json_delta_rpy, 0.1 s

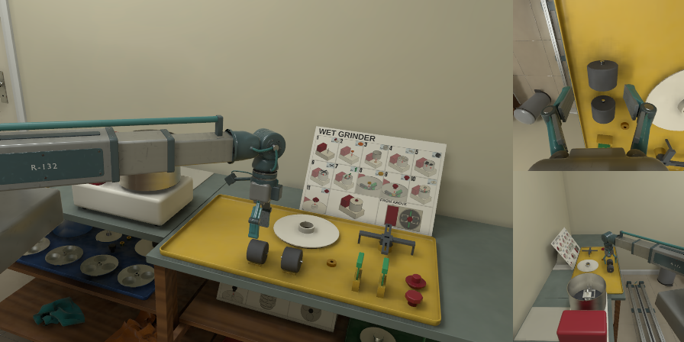R 621 330 102, -3 -13 -99, 21 97 -13, 75. Base. Camera 722 -640 654, -11 92 -37, 99 14 5

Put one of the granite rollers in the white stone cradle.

{"arm": {"position": {"x": -0.1, "y": 0.1, "z": -11.4}}}
